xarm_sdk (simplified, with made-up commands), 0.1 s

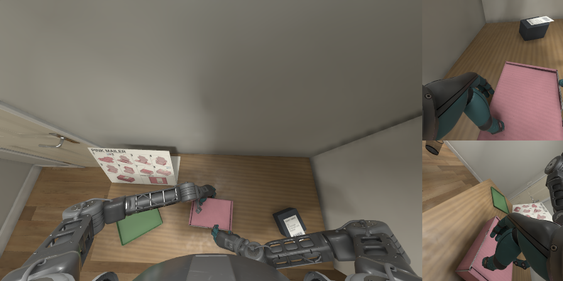R 42 -62 126, 24 -1 -97, 6 100 1, 48, tips 15 15 125, 21 79 125, 4 78 125, -13 78 121. L 192 23 80, -41 7 -91, -54 79 30, 66, tips 15 -8 125, 21 -89 125, 4 -88 125, -13 -89 122. Base. Head 0 69. Camera 216 0 951, 36 0 -93, 0 -100 0
right.set_servo_cartesian([41.6, -61.5, 125.9, 179.6, 13.8, 176.5])
right.set_gripper_position(428)
right.move_thumb(15.5, 15.1, 124.6)
right.move_index(20.9, 78.7, 125.3)
right.move_middle(3.6, 78.1, 125.5)
right.move_ring(-12.7, 78.4, 121.5)
left.set_servo_cartesian([192.4, 23.5, 79.8, 161.7, -16.7, -140.0])
left.set_gripper_position(581)
left.move_thumb(14.8, -7.8, 124.5)
left.move_index(21.3, -88.5, 125.4)
left.move_middle(4.2, -88.3, 125.1)
left.move_ring(-12.8, -88.9, 121.6)
base.move(0.0, 0.0, 0.0)
head.move(-0.1, 68.7)

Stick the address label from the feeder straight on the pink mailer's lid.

right.set_servo_cartesian([17.5, -98.7, 139.6, 179.5, 18.7, 181.0])
right.set_gripper_position(425)
right.move_thumb(15.7, 14.6, 124.4)
right.move_index(21.0, 78.1, 125.3)
right.move_middle(3.7, 78.0, 124.7)
right.move_ring(-12.6, 78.5, 121.4)
left.set_servo_cartesian([192.9, 23.6, 79.9, 161.7, -16.7, -140.0])
left.set_gripper_position(599)
left.move_thumb(14.9, -6.0, 124.4)
left.move_index(21.3, -88.2, 125.1)
left.move_middle(4.2, -88.7, 125.1)
left.move_ring(-12.7, -89.5, 121.2)
base.move(0.0, 0.2, 0.0)
head.move(0.0, 68.7)
